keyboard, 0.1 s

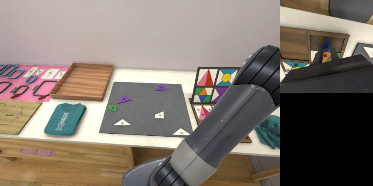R 416 655 328, 0 100 0, -92 0 -39, 25. Base. Camera 690, 0 73 69, 100 0 0

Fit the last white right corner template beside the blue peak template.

> a5 r8 w2
